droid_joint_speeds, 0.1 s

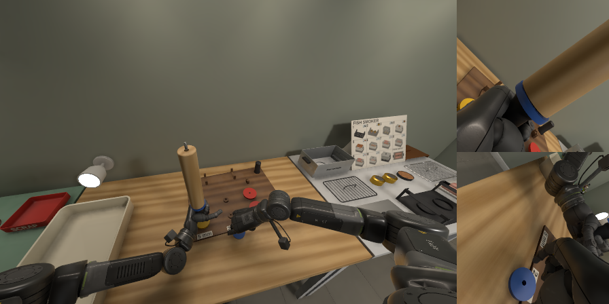R joints 37 57 -64 118 -112 45 137, 358 -147 38, 28 0 -96, 3 100 0, 46, tips 15 6 124, 15 90 126, 6 44 74, -10 40 66, -21 39 60. L joints 54 28 -106 98 114 53 37, 448 -64 131, 27 -96 7, -96 -27 -2, 12, tips 7 -4 123, 20 -28 77, 5 -33 71, -9 -31 67, -19 -30 65. Torso joints 360. Base. Head -15 36. Camera 79 -24 647, 78 -21 -59, -26 -97 0

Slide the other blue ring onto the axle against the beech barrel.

[-0.03, -0.06, -0.02, -0.13, 0.00, -0.05, -0.09, 0.53, 0.000, 0.000, 0.000, 0.000, -0.010, -0.005, 0.000, 0.000, 0.000, 0.000, 0.000, 0.000, 0.000, 0.000, 0.000, 0.00, 0.00, 0.00, 0.00, 0.00, 0.00, 0.00, 0.87, 0.000, 0.000, 0.000, 0.000, 0.000, 0.000, 0.000, 0.000, 0.000, 0.000, 0.000, 0.000, 0.000, 0.000, 0.000, 0.000, 0.000, 0.000, 0.00, 0.00, 0.00]
